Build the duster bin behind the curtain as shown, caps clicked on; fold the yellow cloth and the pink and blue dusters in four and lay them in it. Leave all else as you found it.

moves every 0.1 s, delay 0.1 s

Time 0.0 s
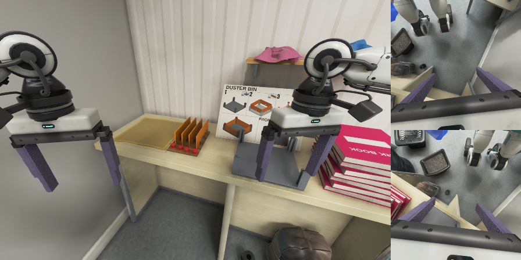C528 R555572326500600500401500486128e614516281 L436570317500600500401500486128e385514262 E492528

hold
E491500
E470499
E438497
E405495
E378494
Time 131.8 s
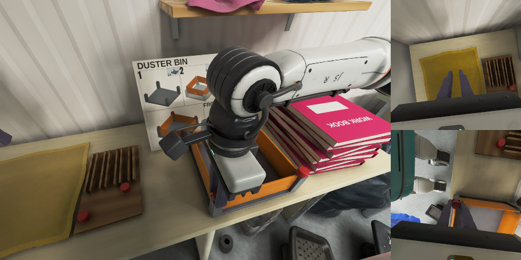C542 R511587292500600500472500596024e583522314 L378571319492597524596500528021e372510228 E485542

hold
R500502500
hold
R500502500
hold
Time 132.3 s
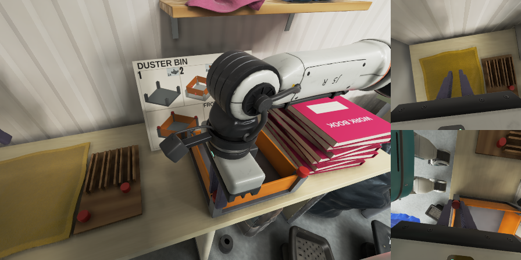C542 R511588292500600500472500596024e583523314 L378571319492597524596500528021e372510228 E485542

R500502500
R500500500
hold
hold
hold
hold
hold
R500500500500500500510
R500500500500500500508
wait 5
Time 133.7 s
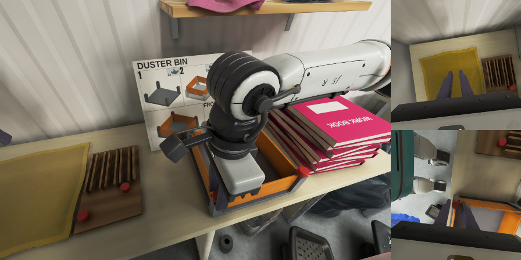C542 R511588292500600500472500596032e583523314 L378571319492597524596500528021e372510228 E485542

hold
R500496500
R500491500501500500500
R500490500
R500491500
R500494500
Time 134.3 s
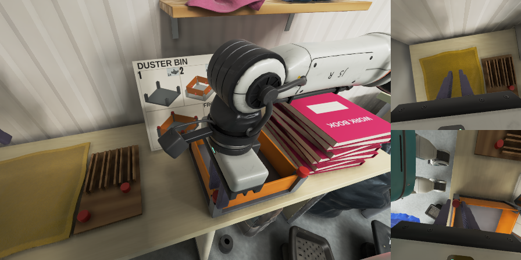C542 R511584292500600500472499596032e583521314 L378571319492597524596500528021e372510228 E485542

R500497500
hold
hold
hold
R500500501499500499495
hold
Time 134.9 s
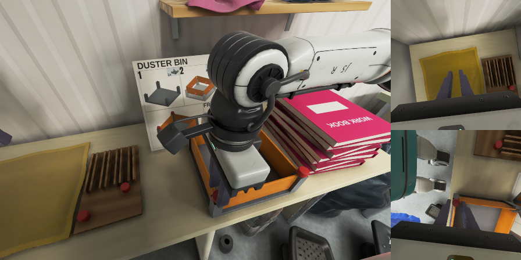C542 R511583292500600500472499596032e583520313 L378571319492597524596500528021e372510228 E485542

hold
R500500500500499500495
hold
R500500500500500500495
hold
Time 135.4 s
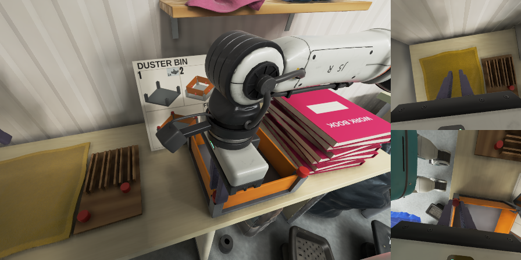C542 R511583292501600500471501596022e582521314 L378571319492597524596500528021e372510228 E485542

R500500500500500500495
hold
R500500500500500500497
hold
R500500500500500500497
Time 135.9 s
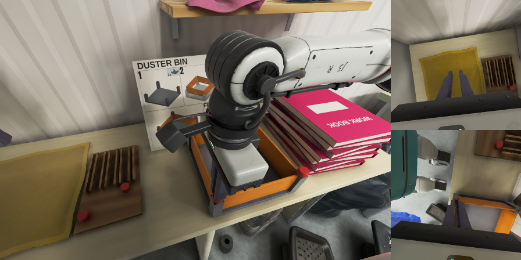C542 R511583292501600500471501596009e582521314 L378571319492597524596500528021e372510228 E485542

R500501500
R500502500500500500505
R501502500
R500502500
R500502500
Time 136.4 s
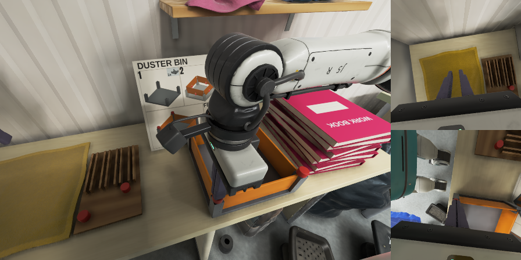C542 R511584292501600500471501596001e583521314 L378571319492597524596500528021e372510228 E485542

R500502500
R500502500
R500503500
R500504500
R500505500
hold
R500507500
hold
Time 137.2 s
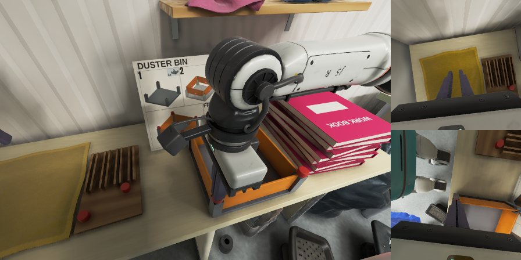C542 R511585293501600500471500596003e583521314 L378571319492597524596500528021e372510228 E485542

R500500500
hold
hold
hold
hold
hold
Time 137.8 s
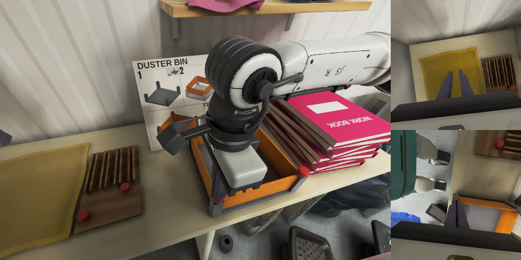C542 R511584292501600500471501596003e583521314 L378571319492597524596500528021e372510228 E485542

R500502500
R500503500
R500505500
R500506500
R500508500
R500509500
R500511500
R500512500
hold
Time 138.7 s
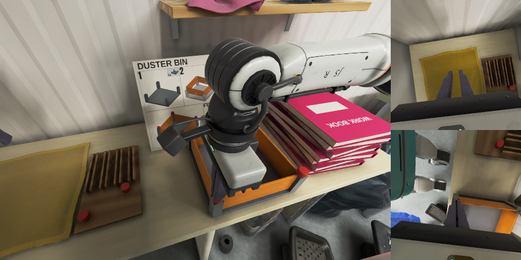C542 R511585293501600500471500596003e582522314 L378571319492597524596500528021e372510229 E485542

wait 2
R500506499
R500501499
R500497499
R500492499
R500493500
